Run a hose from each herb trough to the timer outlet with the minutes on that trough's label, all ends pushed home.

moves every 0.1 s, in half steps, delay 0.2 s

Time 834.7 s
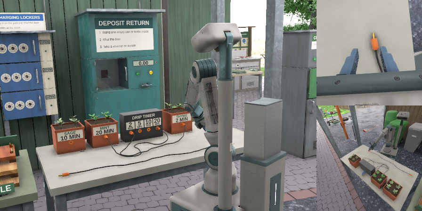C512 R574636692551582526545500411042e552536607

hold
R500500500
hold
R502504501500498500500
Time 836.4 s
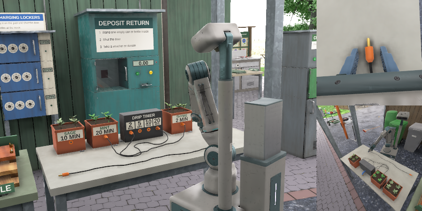C512 R581650693549582530552500415042e545539615

R500500500500500500493
R500500500500500500493
R500500500500500500493
hold
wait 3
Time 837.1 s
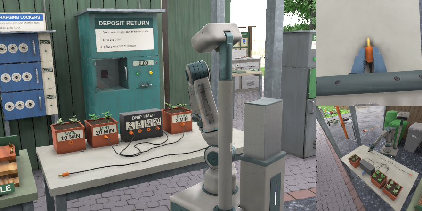C512 R581650693549582530552500415014e545539615

R494482501
R489460502500498500500
R474438506500492500500
R457428509500484500500
R440436512500472500500
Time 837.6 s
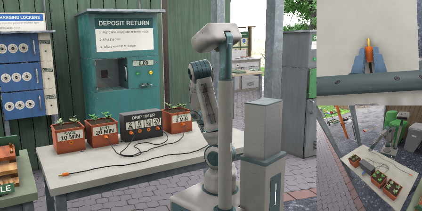C512 R579643694548582531554500416014e550536609

R432454513500466500500
R428476515500464500500
R422488516500462500500
R424496514500462500500
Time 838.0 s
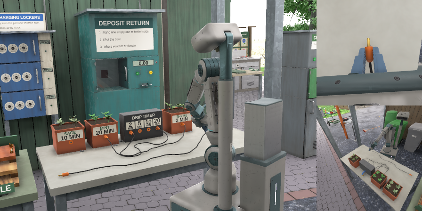C512 R565632696540582541572500430014e558534602

R422500513500462500500
R422502513499462502500
R421502515499462502500
R422502516500462500500
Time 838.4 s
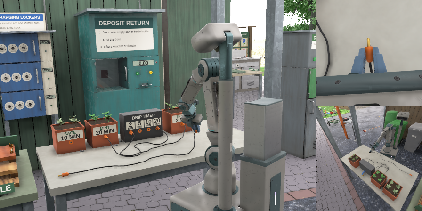C512 R551632699529582550586500449014e558534601

R424502514500462500500
R422500513500462500500
R424500514502462501500
R424502514502462501500
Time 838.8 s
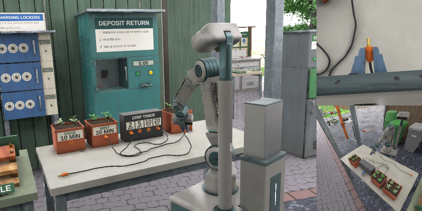C512 R532632702513582556598499478014e554535603

R424502514499462502500
R422500513499462502500
R422500516500462500500
R422502516500462500500
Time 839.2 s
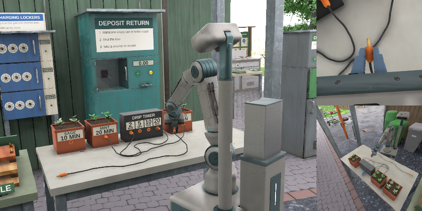C512 R516632705497582557600500506014e550536605

R422504520500462500500
R423510529500464500500
R425514537502466501500
R434520544500476500500
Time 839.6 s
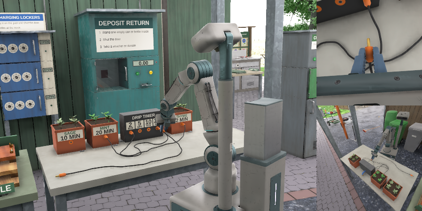C512 R499633709482582554595499532014e545538612

R449520547500486500500
R465518539
R480514528
R492506514502498501500
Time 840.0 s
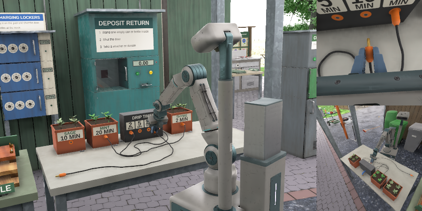C512 R489637717476582552590500543014e541542622

hold
hold
hold
R496496512
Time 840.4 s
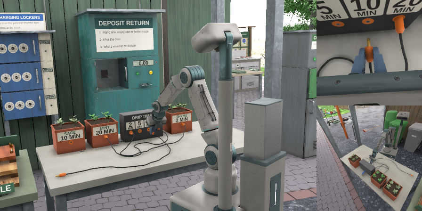C512 R487638720475582552590500544014e540544625

R491492523
R490492527
R491494523
R493496520
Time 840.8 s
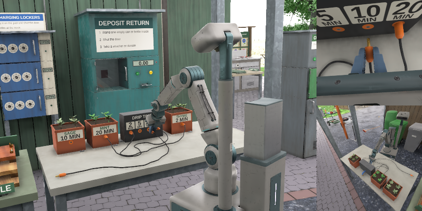C512 R486637724475582552590500544014e539545628

R493498517
R494500513
R495498511
R496500509
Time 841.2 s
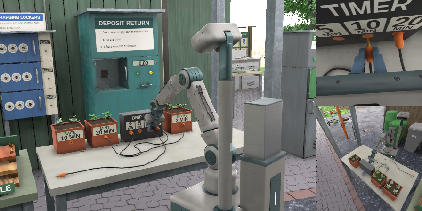C512 R484636727475582552590500544014e538547630

R496500509
R497500505
hold
hold
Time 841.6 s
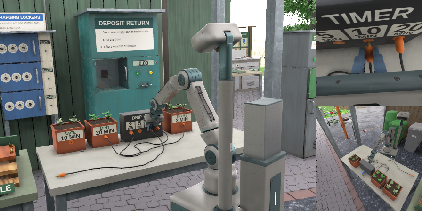C512 R483637729475582552590500544014e537548631

R495500511
R491500520
R486500527
R485500531502500501500
R484500530
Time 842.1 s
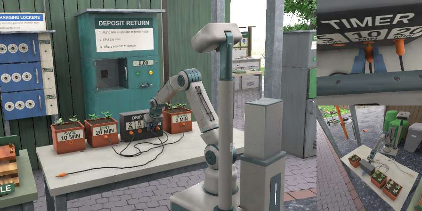C512 R483637731476583551590500544014e536549633

R483500534
R483500534
hold
R486500527
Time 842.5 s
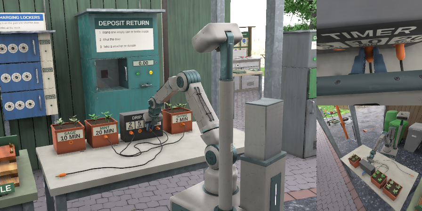C512 R482637732477584549590500544014e536551635

hold
R487500525
R489500519
R494500513
R498500503
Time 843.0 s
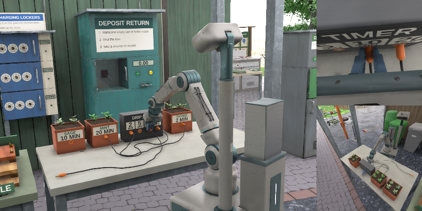C512 R482637732477584549590500544014e536551635

R501500498
R502500497
hold
hold
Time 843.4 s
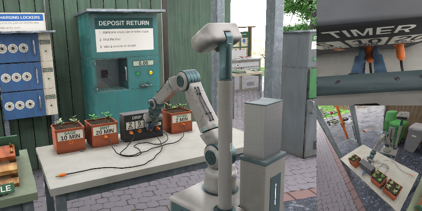C512 R482637732475582552590500544014e536549634

R500500500
hold
hold
hold
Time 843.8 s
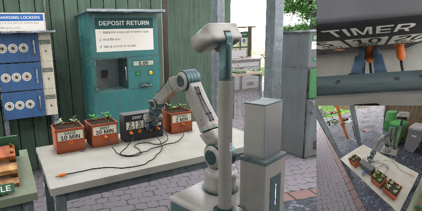C512 R482637732475582552590500544014e536549634

R501500498500500500519
hold
hold
hold
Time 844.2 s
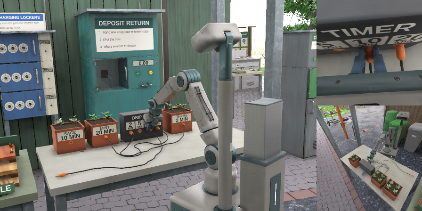C512 R482637732475582552590500544032e536549634

R502496494
R511486478
R517472458
R519458435500498500500
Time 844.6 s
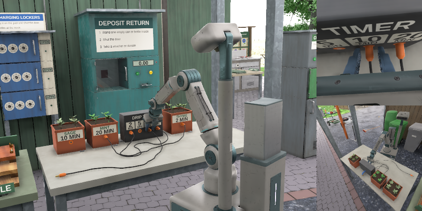C512 R483636730475582552590500544033e537548632

R513454416498494499500
R495458403497488500500
R469470399499480502503
R445486402500472500500
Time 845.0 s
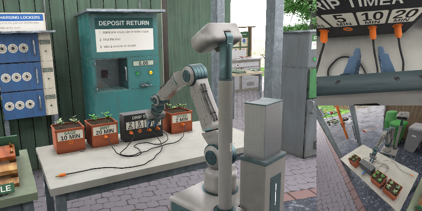C512 R485627714472582550588500548033e544540618

R431498407498466499500
R423504411498462499500
R422504413500462500500
R420506412500462500500
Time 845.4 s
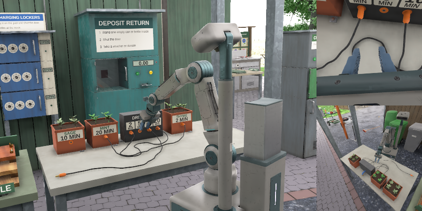C512 R472625694462582543574500567036e547537611

R420506412499462502503
R419506413499462502500
R420504412500462500500
R420504412500460500500
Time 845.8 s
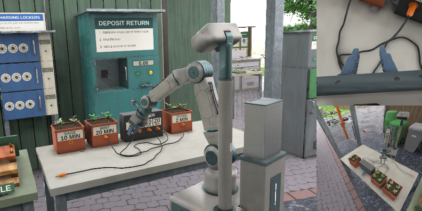C512 R455626675451582531553500585039e546538611

R420504412499460502500
R421506414497462500500
R420506412498462499503
R420506412500462500500
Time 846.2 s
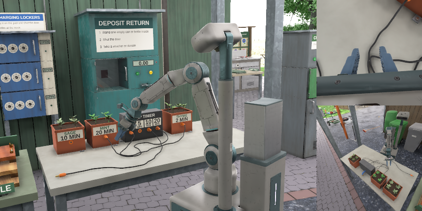C512 R441627659445582518531500595039e543539612

R422504413499462502500
R422506413499462502500
R422506413500462500500
R422506413500462500500
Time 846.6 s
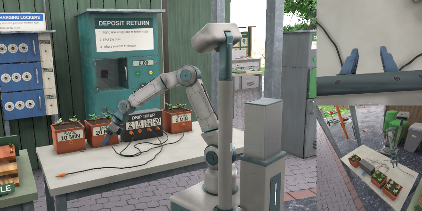C512 R422628638443582500500500600042e533544618

R422506413500464500500
R424508414499464502500
R424512414499466502500
R426520418500470500500
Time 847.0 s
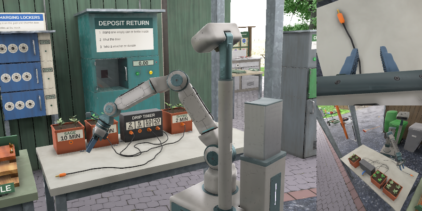C512 R408629622445582487477500597042e523549620

R432528423500476500500
R444532433500486500500
R457530450500494503500
R470524466500498503500
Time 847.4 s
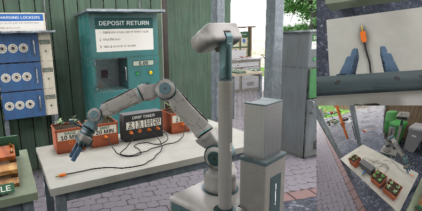C512 R392635604449582475458501591042e506561620

R482518480
R493508493
R498502496500500500500
hold
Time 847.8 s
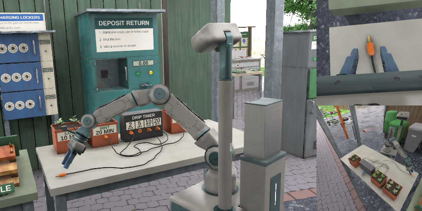C512 R387639599448582475457500590042e501564618

hold
R500498503
hold
R493512500500496500500
R483528496500492500500
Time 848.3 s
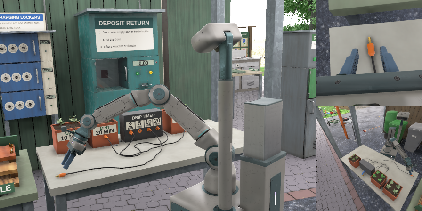C512 R387639599448582475457500590042e501565618

R482540494500492500500
R488540496500492500500
R494532498
R497524500
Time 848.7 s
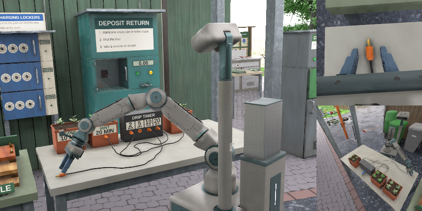C512 R384646598450582472452500588042e497570620

R501514498
hold
hold
R500498500500500500460
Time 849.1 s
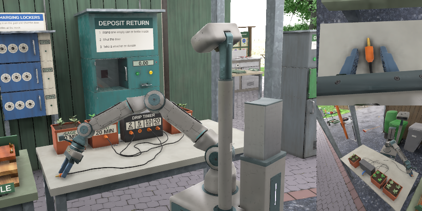C512 R384649598450582472451500587042e496572620

R500498500500500500460
R500500500500500500476
hold
hold
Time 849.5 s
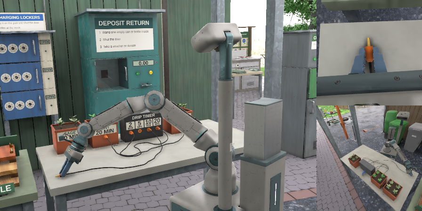C512 R384649598450582472451500587014e496572620

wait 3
R500500503
hold
R499500502
hold
hold
R499480504
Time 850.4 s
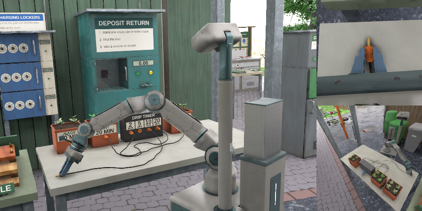C512 R384649598450582472451500587014e495572620

R499460512498502499500
R499440522496512499500
R500436532492524497500
R501444537489532495500
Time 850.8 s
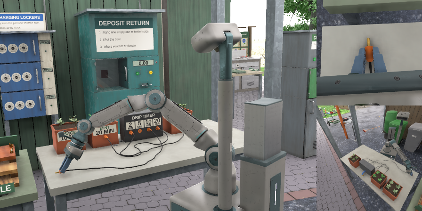C512 R384642600450582472454502589014e497570620

R499458539488534496500
R499474543488536496500
R500480544488536496500
R501486547487536498500
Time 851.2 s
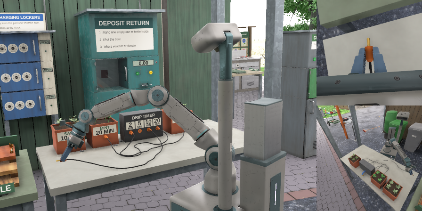C512 R384633609446581478477511597014e500565618

R502492548488536499500
R501498550487538501500
R500500549487536501500
R501498550487536501500
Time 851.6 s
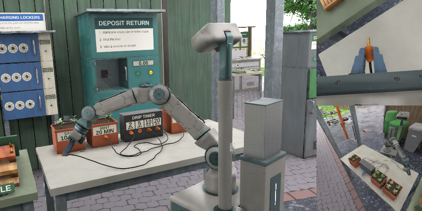C512 R384631619442580485503520598014e502563618

R501500550489536502500
R501500547488536504500
R501502547487536505500
R501502550488536506500
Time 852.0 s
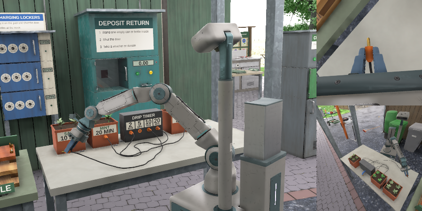C512 R384631628439579493525528593014e503562618

R501500550489536505500
R501500550490538507500
R501502550490538507500
R501502547490536507500
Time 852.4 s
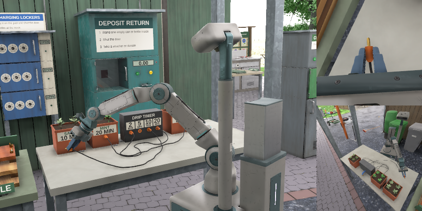C512 R384632639435576504549539578014e503561616

R500502549491536509500
R497504549493536510500
R495506548492536511500
R492508549492536511500
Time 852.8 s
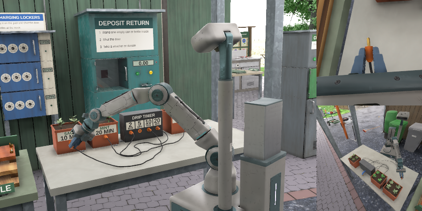C512 R384632649433572516565547560014e502562613

R490510552493534510500
R487514557496528509500
R484518557497520508500
R484516547499512504500
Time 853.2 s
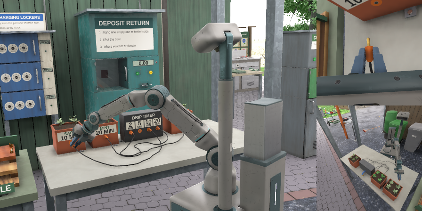C512 R382635660433569528573555540014e497566609

R488514534
R494508515
R498502506
hold
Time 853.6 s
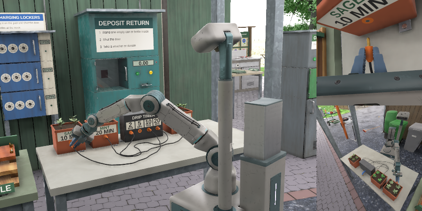C512 R379638668433567532574556536014e493571612

hold
R496498512
R494496523
R495496528
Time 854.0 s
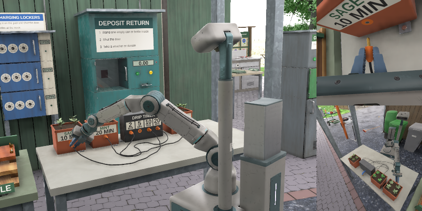C512 R379638669433567532574556536014e493572613

R495494524
R494496518
R494500515
R494500513
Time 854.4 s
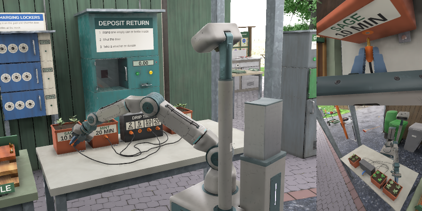C512 R377637673433567532574556536014e492574616

R494498508
R494498508
R496500509
hold
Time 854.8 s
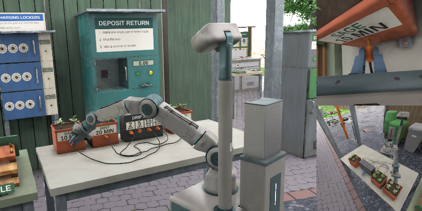C512 R376637676433567532574556536014e491577618

hold
R495500511
R491500520
R486500527
